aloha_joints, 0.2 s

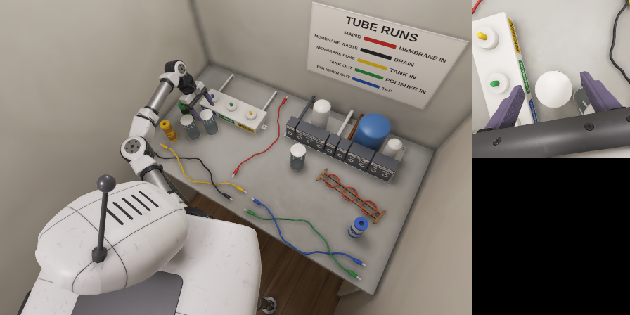R joints -53 95 91 64 64 96 101, 809 161 991, -15 -35 -92, -92 39 0, 81. Torso joints 678. Base. Camera 105 -271 1993, 43 22 -87, 20 -97 -15
[-0.934, 1.653, 1.588, 1.111, 1.109, 1.678, 1.769, 0.73, 0.678, 0.000, 0.000, 0.000]

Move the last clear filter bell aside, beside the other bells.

[-0.940, 1.670, 1.607, 1.145, 1.083, 1.656, 1.751, 0.73, 0.677, 0.000, 0.000, 0.000]
